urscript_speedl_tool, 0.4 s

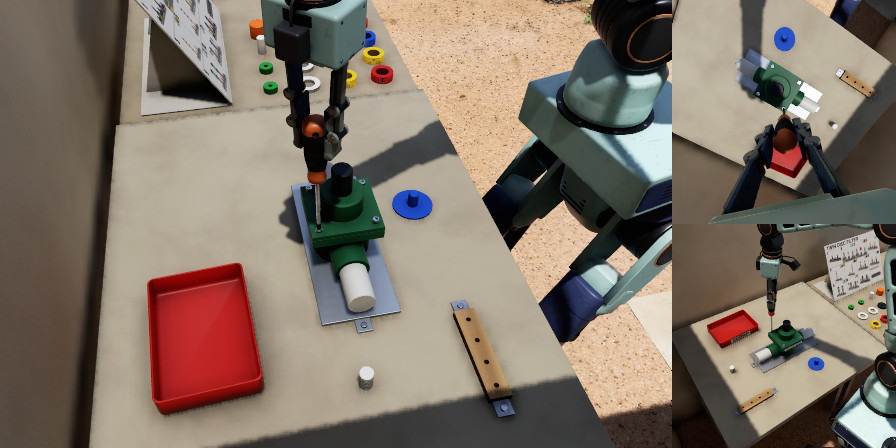R -21 449 558, 0 100 0, 84 0 -54, 32. Base. Camera 717, 0 74 67, 100 -1 0

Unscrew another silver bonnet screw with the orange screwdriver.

speedl(in_tool([0.000, -0.004, 0.003, -0.01, 0.00, -1.98]), a=5)
rq_move(210)
set_base([0.000, 0.000, 0.000])
